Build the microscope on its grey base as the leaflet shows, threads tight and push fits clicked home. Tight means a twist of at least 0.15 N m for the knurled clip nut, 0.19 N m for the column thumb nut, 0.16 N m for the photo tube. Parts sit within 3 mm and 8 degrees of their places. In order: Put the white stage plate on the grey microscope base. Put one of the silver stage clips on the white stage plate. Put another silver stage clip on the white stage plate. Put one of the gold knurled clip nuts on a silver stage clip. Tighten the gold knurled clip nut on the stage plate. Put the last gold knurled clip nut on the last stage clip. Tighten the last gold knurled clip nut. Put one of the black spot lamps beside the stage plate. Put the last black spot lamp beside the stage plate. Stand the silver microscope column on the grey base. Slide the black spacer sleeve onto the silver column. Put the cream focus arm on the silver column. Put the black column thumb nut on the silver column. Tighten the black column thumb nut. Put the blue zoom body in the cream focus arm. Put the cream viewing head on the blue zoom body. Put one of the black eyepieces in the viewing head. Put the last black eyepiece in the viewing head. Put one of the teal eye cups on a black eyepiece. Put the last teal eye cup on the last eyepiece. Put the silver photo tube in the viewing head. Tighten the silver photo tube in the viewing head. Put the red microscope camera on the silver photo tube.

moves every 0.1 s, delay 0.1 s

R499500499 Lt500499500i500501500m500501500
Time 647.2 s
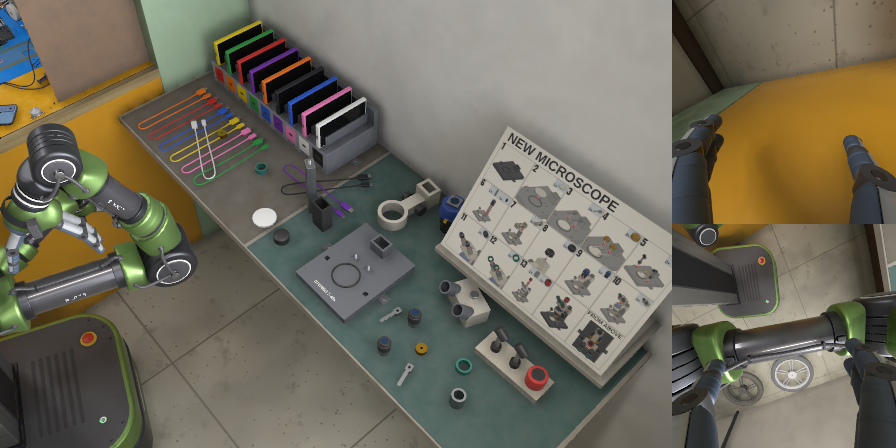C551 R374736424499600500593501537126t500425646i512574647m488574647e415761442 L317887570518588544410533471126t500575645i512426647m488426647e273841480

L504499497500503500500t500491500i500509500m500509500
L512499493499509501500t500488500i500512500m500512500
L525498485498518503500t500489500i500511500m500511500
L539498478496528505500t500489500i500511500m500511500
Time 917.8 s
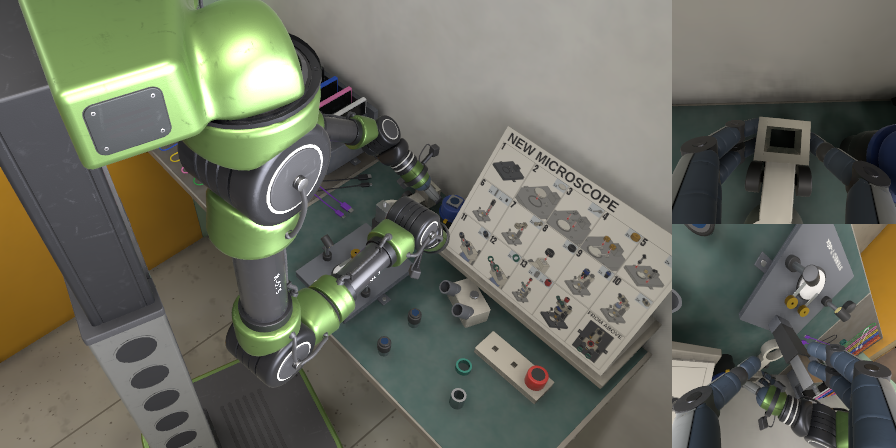C551 R534775460474578556407463508050t500466645i512533646m488533646e475714368 L556807524541587529556501417042t500529644i512470646m488470646e463705489

R501505484511549524500
R499506485510549524500
R499506486510549524500 L499495500
R498506488510548524500 L499491500499500499500
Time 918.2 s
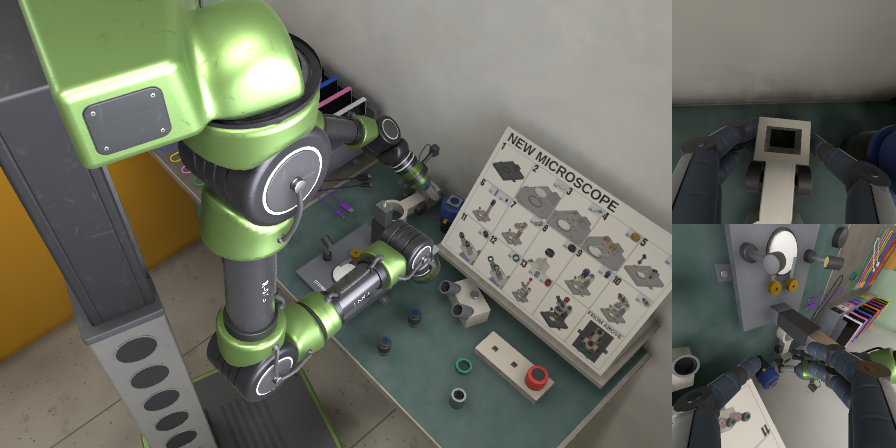C551 R535777455492565576439437548050t500466645i512533646m488533646e469713362 L556807524541587529556501417042t500529644i512470646m488470646e463705489

R498506488510548524500 L498479500498499499500
R498505489510549524500 L496466499497497498500
R498505489510549524500 L494448498495495498500
R497505490510549524500 L491433495493494497500
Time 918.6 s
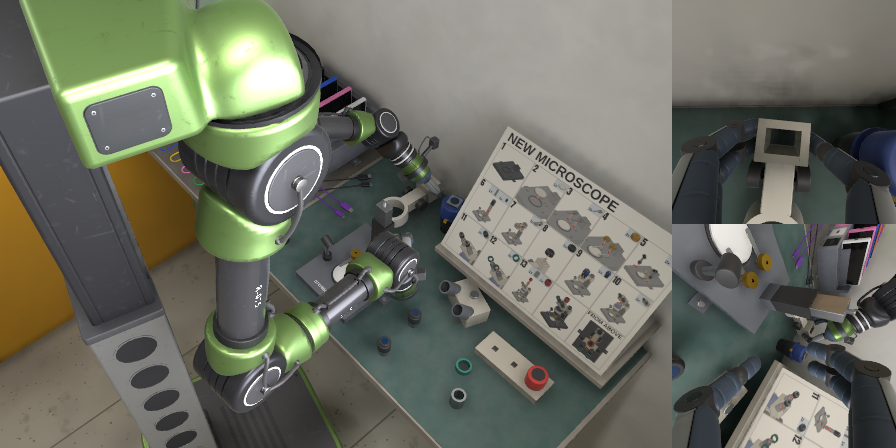C551 R535779452521557579492420560050t500466645i512533646m488533646e464712357 L555799524542587527558498418042t500529644i512470646m488470647e458708487

R497505490510549524500 L491423493493493497500
R498505490510549524500 L491420490493494498500
R499505491510549524500 L490421486492494500500
R498505491510549524500 L486425480492495502500
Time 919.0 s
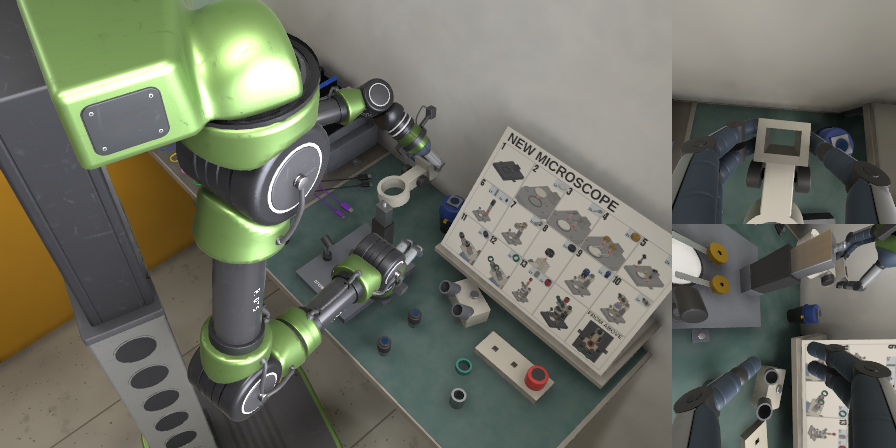C551 R535780448547558566545420539050t500466645i512533646m488533646e463712354 L552775521543587523563489423042t500529644i512470646m488470647e445712479

R498505491509549525500 L477437467495496502500t500463483i500534487m500534486
R499504491509549525500 L469451454499497502500
R499504491509549525500 L462466443502498501500
R499504491510549524500 L458477438504498501500
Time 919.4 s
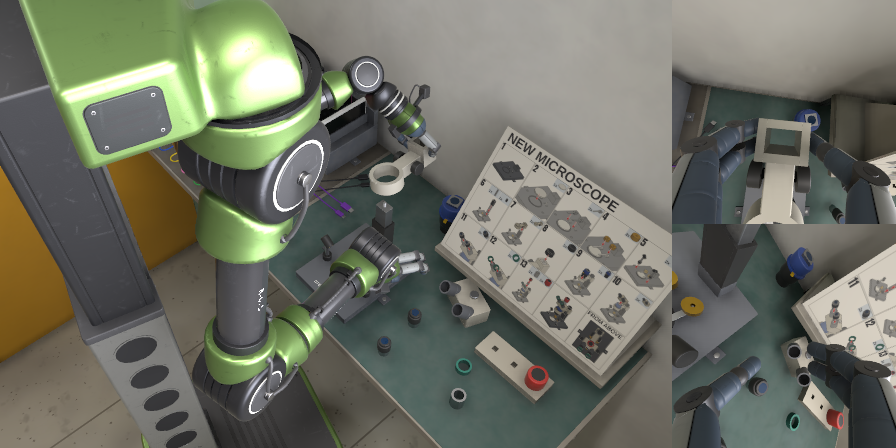C551 R535782445560569540577436494050t500466645i512533646m488533646e465712354 L545755509540589521567487427042t500529644i512470646m488470647e435714473

R500504492510548524500 L456488437505499503500
R500504492509548524500 L458497439505501504500
R501504492509548525500 L465507450505502505500
R502504491509549525500 L474514463505502505500
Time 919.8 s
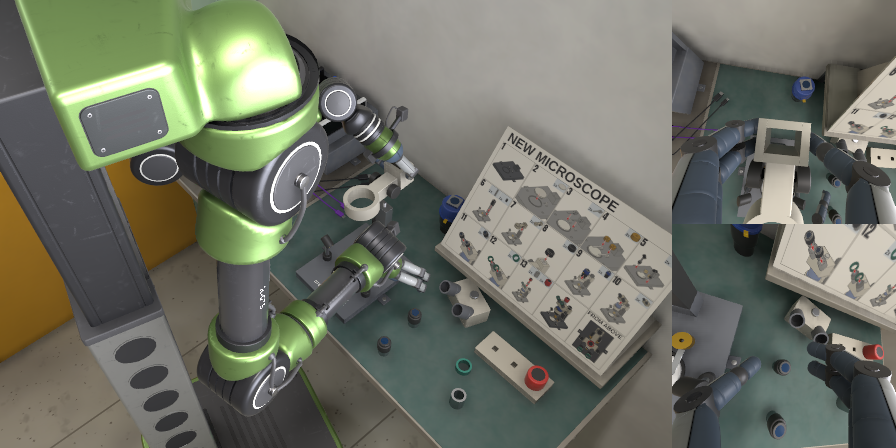C551 R535784441554583514573462443050t500466645i512533646m488533646e466712356 L530751488537589527568494427042t500529644i512470646m488470647e416713466

R502505491509549525500 L484515478504502505500
R502505490509549525500 L491512488
R502505490509548525500 L496507494501501502500
R502504490509547524500
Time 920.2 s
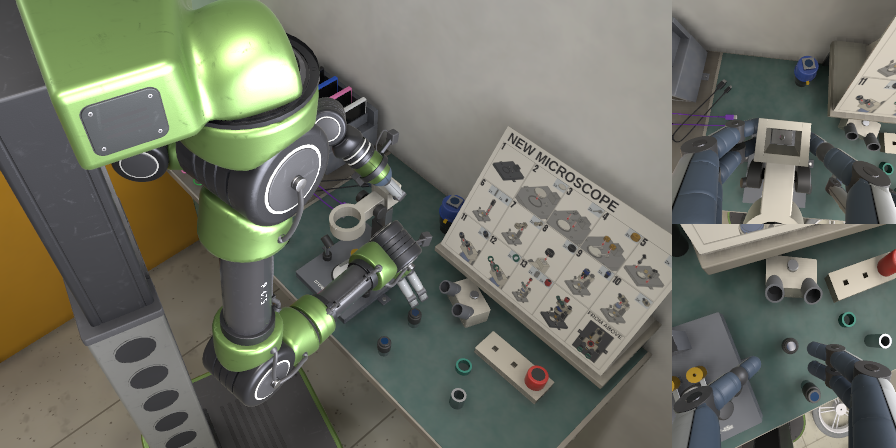C551 R536787437527596498529490405050t500466645i512533646m488533646e468713361 L525757481533589531567501425042t500529644i512470646m488470647e409712468

R501503491508542521500
R501503492506534517500 L499498499
R500502495504524512500
R500501497503515507500
